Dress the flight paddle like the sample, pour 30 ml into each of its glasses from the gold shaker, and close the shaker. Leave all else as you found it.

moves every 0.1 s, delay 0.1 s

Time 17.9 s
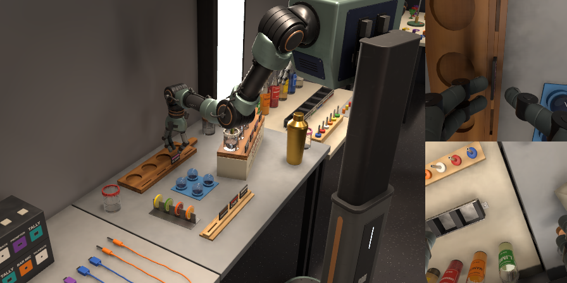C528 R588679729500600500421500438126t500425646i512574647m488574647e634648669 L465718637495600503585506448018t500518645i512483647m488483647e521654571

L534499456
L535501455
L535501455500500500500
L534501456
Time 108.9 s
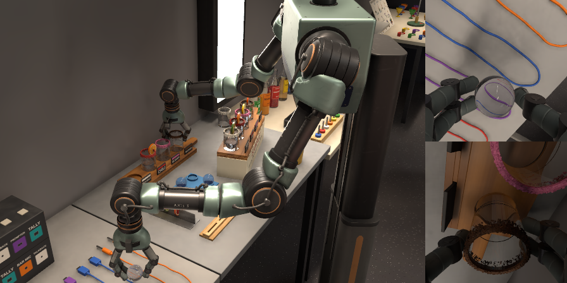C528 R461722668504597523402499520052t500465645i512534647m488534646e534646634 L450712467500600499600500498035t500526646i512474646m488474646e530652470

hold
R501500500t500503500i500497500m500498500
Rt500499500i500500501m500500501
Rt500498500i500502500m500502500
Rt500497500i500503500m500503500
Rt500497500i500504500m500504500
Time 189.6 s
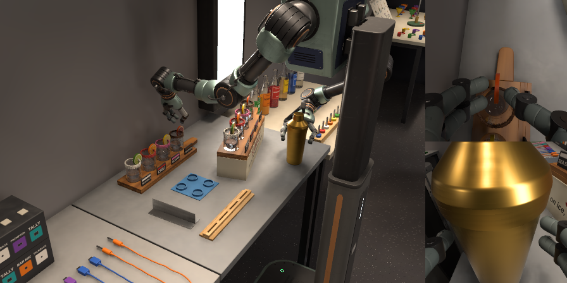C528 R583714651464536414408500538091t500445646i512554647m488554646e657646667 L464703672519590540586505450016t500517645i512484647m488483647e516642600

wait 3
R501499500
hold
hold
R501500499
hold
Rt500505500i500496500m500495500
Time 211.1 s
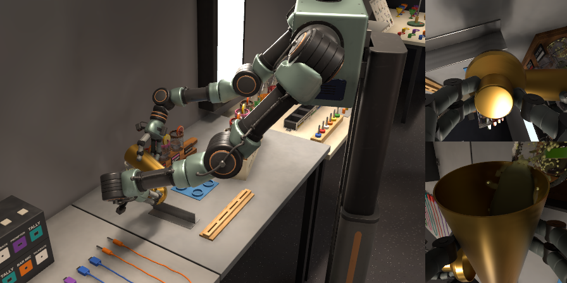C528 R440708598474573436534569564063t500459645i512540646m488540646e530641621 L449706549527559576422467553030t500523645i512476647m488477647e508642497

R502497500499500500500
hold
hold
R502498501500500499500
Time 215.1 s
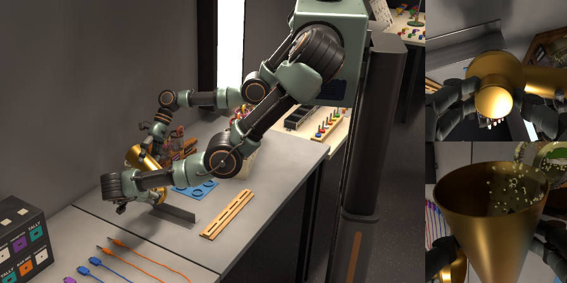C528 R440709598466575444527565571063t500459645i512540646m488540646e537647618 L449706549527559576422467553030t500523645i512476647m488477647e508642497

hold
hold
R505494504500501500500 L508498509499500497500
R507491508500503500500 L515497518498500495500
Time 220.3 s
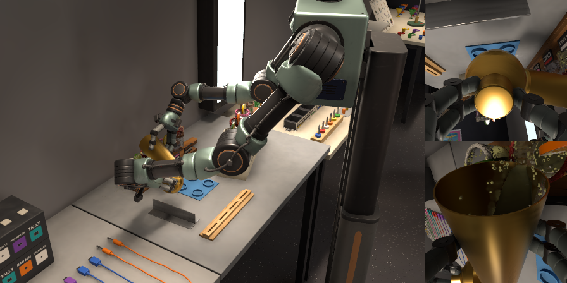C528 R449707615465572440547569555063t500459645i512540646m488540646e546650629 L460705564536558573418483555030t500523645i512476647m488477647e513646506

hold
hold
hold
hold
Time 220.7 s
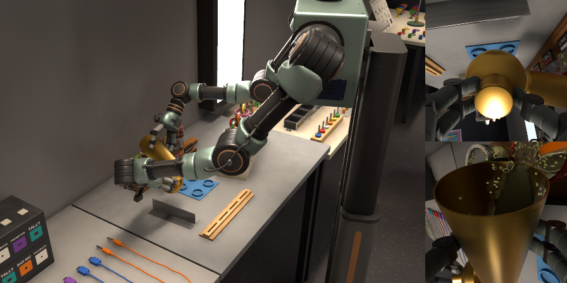C528 R449707615465571440547569555063t500459645i512540646m488540646e546650629 L460705564536558573418483555030t500523645i512476647m488477647e513646506

R502498500499500499500
hold
R501498500
hold
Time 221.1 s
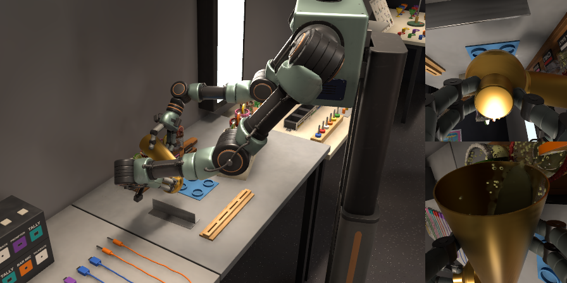C528 R449707615465571439548569554063t500459645i512540646m488540646e546649630 L460705564536558573418483555030t500523645i512476647m488477647e513646506

hold
hold
hold
hold
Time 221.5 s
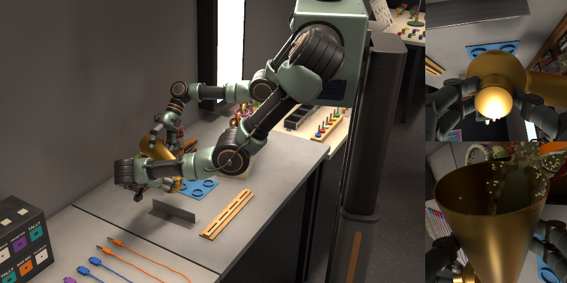C528 R449707615465571439548569554063t500459645i512540646m488540646e546649630 L460705564536558573418483555030t500523645i512476647m488477647e513646506

hold
hold
hold
hold
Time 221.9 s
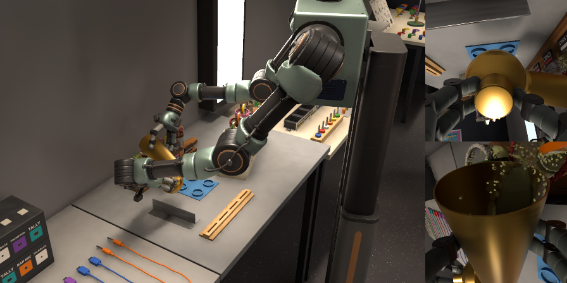C528 R449707615465571439548569554063t500459645i512540646m488540646e546649630 L460705564536558573418483555030t500523645i512476647m488477647e513646506

hold
hold
hold
hold
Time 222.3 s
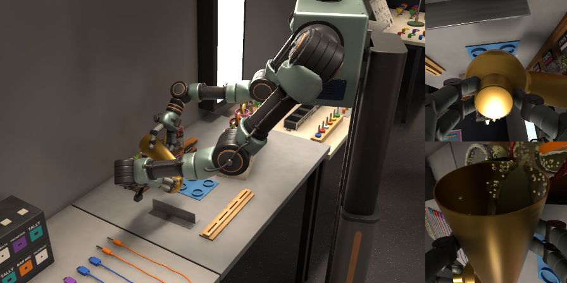C528 R449707615465571439548569554063t500459645i512540646m488540646e546649630 L460705564536558573418483555030t500523645i512476647m488477647e513646506

hold
hold
hold
hold
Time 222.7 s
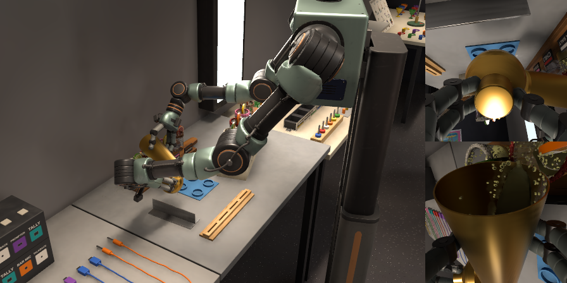C528 R449707615465571439548569554063t500459645i512540646m488540646e546649630 L460705564536558573418483555030t500523645i512476647m488477647e513646506

hold
hold
hold
R502500498503500502500
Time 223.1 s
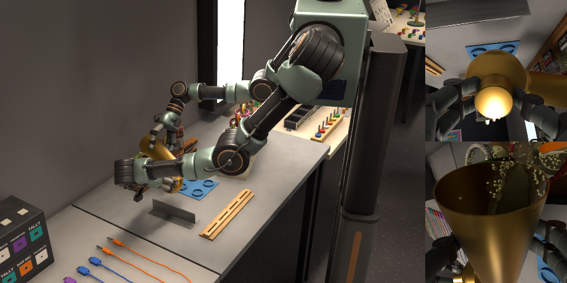C528 R449707615465571439548569554063t500459645i512540646m488540646e546649630 L460705564536558573418483555030t500523645i512476647m488477647e513646506

R503501497506500505500
R504502497508500507500
R504501497509500507500
R503499497506500505500
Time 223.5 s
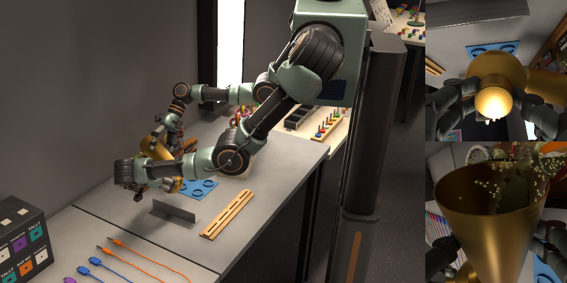C528 R450708614461573445544568559063t500459645i512540646m488540646e549652627 L460705564536558573418483555030t500523645i512476647m488477647e513646506

R501498499
hold
hold
hold
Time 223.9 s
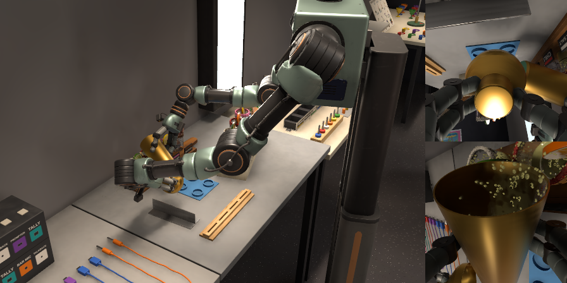C528 R450708614458575449541566563063t500459645i512540646m488540646e552653625 L460705564536558573418483555030t500523645i512476647m488477647e513646506

hold
L502498499
R502499500
R502499500
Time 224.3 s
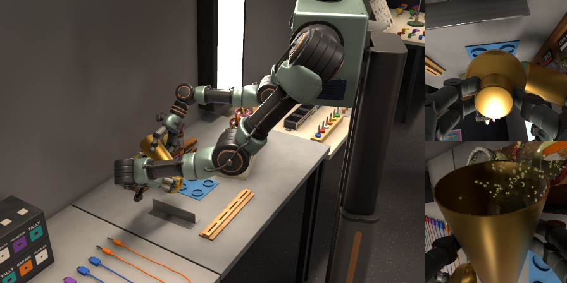C528 R450708614458575449541566563063t500459645i512540646m488540646e552653626 L460705564536558573418482555030t500523645i512476647m488477647e513646506

hold
hold
hold
hold
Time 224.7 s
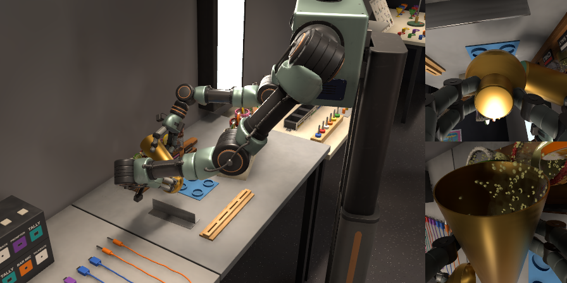C528 R450708614458575449541566563063t500459645i512540646m488540646e552653626 L460705564536558573418483555030t500523645i512476647m488477647e513646506

hold
R504495504500501500500 L506498509501501500500
R507491509501503500500 L511497521501503500500
R510490515501504500500 L516497532501504500500
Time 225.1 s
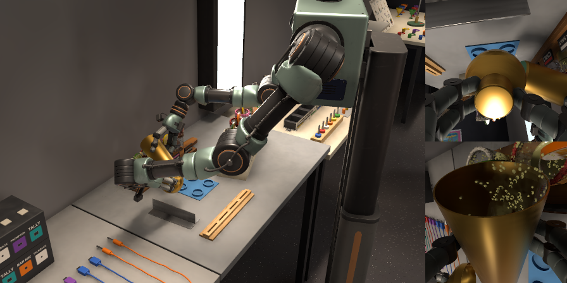C528 R450708614457575449541566563063t500459645i512540646m488540646e553653626 L461705565537558573419482555030t500523645i512476647m488477647e513646507

R513493519499505500500 L518496536502505500500
R514495524498507500500 L517497532502504500500
R514497524498507499500 L511497522501503500500
R512499522498506498500 L506499510
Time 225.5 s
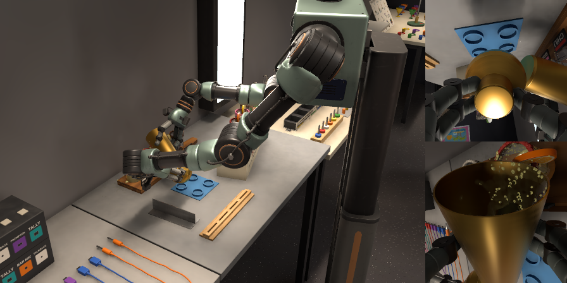C528 R455705623454575452546566559063t500459645i512540646m488540646e559655631 L467704579541556572422481560030t500523645i512476647m488477647e515645515

R510501517498505498500
R507502512497504499500 L501498498
R505503507497503499500 L501498498
R504502504498502499500
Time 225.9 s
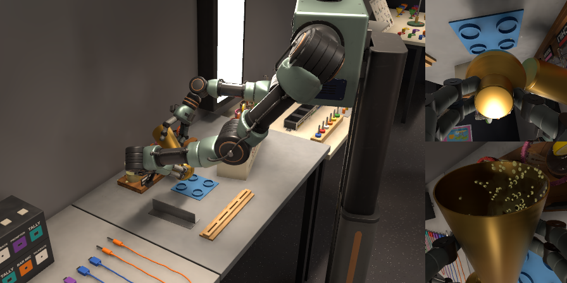C528 R459706630452574453552567553063t500459645i512540646m488540646e564654636 L468704582543556571423481561030t500523645i512476647m488477647e515644517

hold
hold
hold
hold
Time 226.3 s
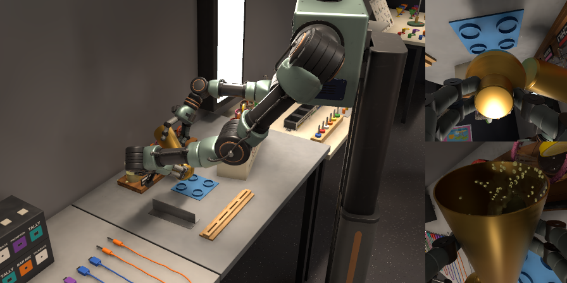C528 R459707632451574453553568551063t500459645i512540646m488540646e564654637 L468704582543556571423481561030t500523645i512476647m488477647e515644517

hold
hold
R500498498
hold
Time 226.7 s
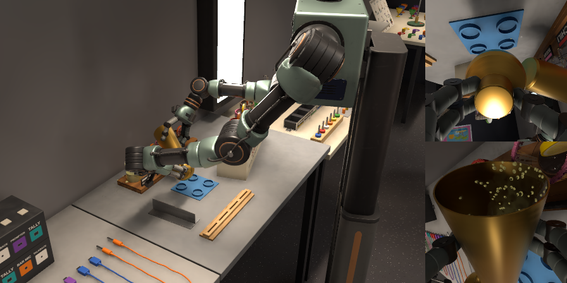C528 R459707632451574453553568551063t500459645i512540646m488540646e564654637 L468704582543556571423481561030t500523645i512476647m488477647e515644517

hold
hold
hold
hold
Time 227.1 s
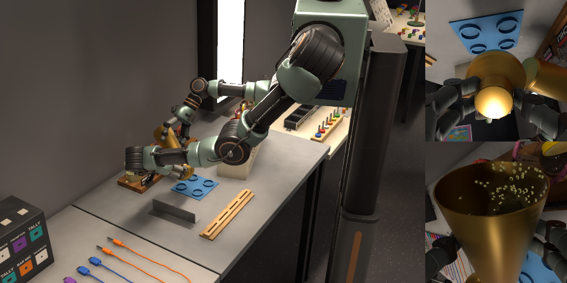C528 R459707631451574453553568551063t500459645i512540646m488540646e564654637 L468704582543556571423481561030t500523645i512476647m488477647e515644517

hold
hold
hold
hold
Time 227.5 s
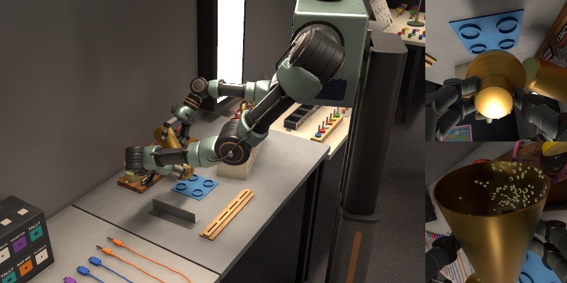C528 R459707631451574453553568551063t500459645i512540646m488540646e564654637 L468704582543556571423481561030t500523645i512476647m488477647e515644517

hold
R501499499499499500500
hold
R501499500498499499500
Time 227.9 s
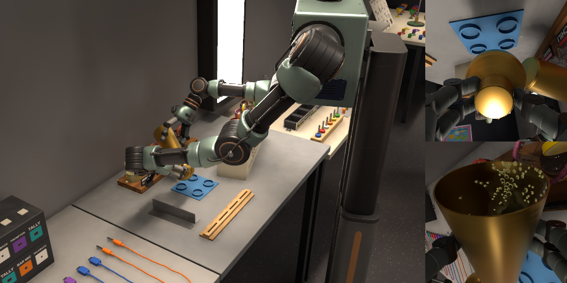C528 R459707631452573452553568551063t500459645i512540646m488540646e563654637 L468704582543556571423481561030t500523645i512476647m488477647e515644517

R501499500498500498500
R500498501497500498500
R500498500497500499500
R501497501497500499500
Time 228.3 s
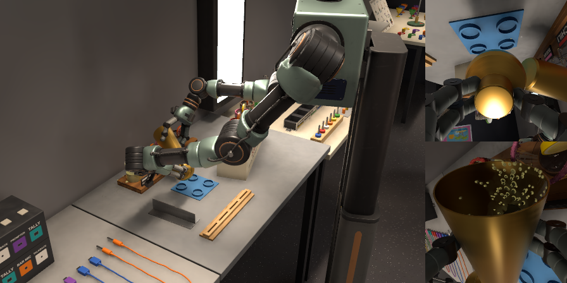C528 R459707632453573450554568549063t500459645i512540646m488540646e562653638 L468704582543556571423481561030t500523645i512476647m488477647e515644517

R501496500496500498500
R501496500496500498500
R500496500497500498500
R501497500498500499500
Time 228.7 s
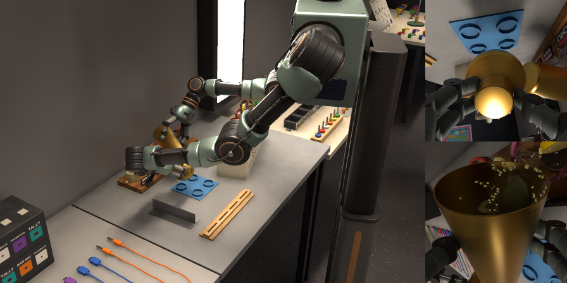C528 R459707632455571446556569546063t500459645i512540646m488540646e560652639 L468704582542556571423481561030t500523645i512476647m488477647e515645517

R501497500498500499500
hold
hold
hold
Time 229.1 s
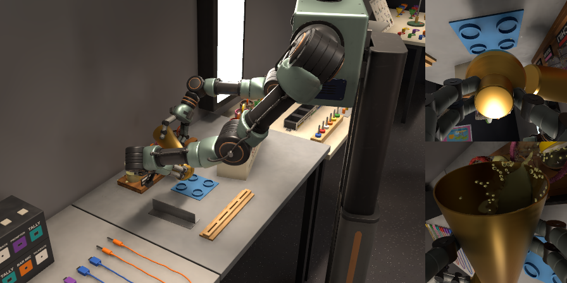C528 R458706632456571444557570544063t500459645i512540646m488540646e559652640 L468704582543556571423481561030t500523645i512476647m488477647e515645517

hold
hold
hold
hold
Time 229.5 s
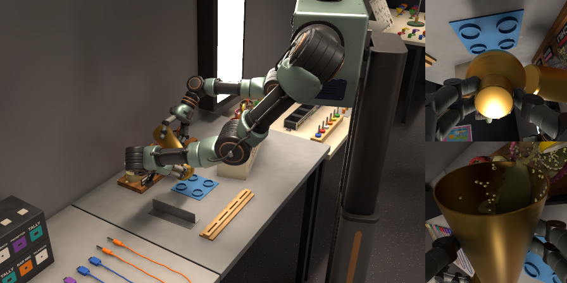C528 R458706632456571445557570544063t500459645i512540646m488540646e559652640 L468704582543556571423481561030t500523645i512476647m488477647e515645517

R501497500499500500500
hold
hold
hold
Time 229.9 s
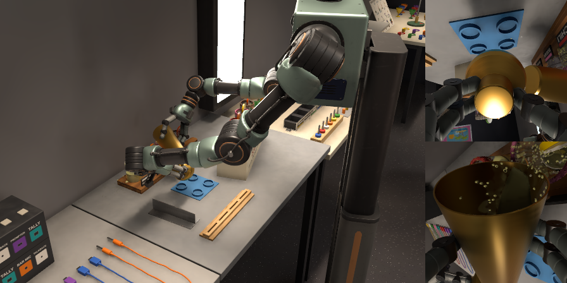C528 R458706632456570444557570544063t500459645i512540646m488540646e559652640 L468704582543556571423481561030t500523645i512476647m488477647e515645517

hold
hold
R501498499499500499500
hold
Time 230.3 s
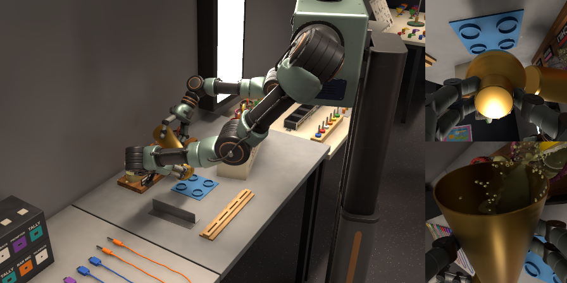C528 R458706632456570444557570544063t500459645i512540646m488540646e559652640 L468704582543556571423481561030t500523645i512476647m488477647e515645517

hold
hold
hold
hold
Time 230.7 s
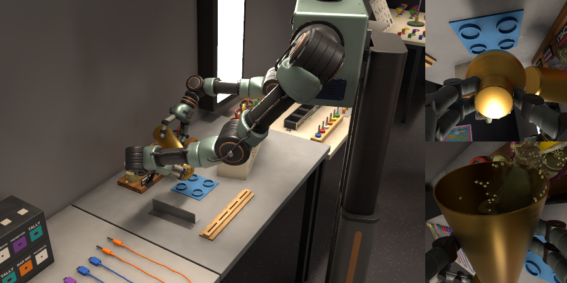C528 R458706632457570443557570543063t500459645i512540646m488540646e558651640 L468704582543556571423481561030t500523645i512476647m488477647e515645517

hold
hold
hold
hold
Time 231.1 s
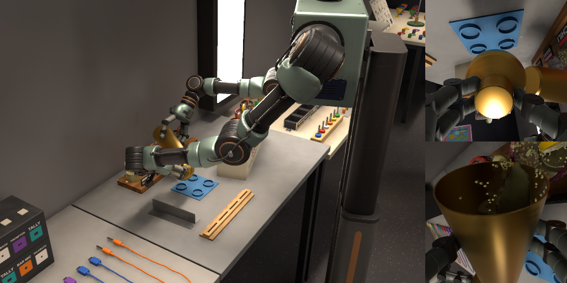C528 R458706632457570443557570543063t500459645i512540646m488540646e558651640 L468704582543556571423481561030t500523645i512476647m488477647e515645517

hold
hold
hold
hold
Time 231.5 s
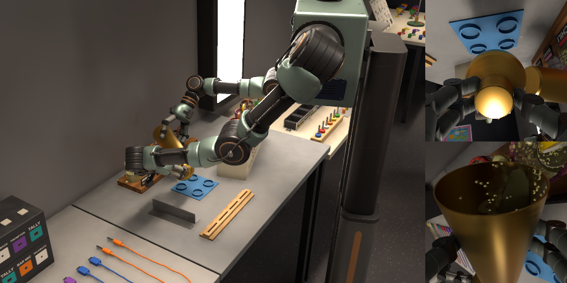C528 R458706632457570443557570543063t500459645i512540646m488540646e558651640 L468704582543556571423481561030t500523645i512476647m488477647e515645517

hold
hold
hold
hold
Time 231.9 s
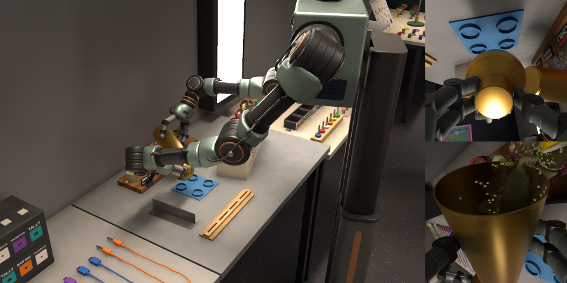C528 R458706632457570443557570543063t500459645i512540646m488540646e558651640 L468704582543556571423481561030t500523645i512476647m488477647e515645517

hold
hold
hold
hold
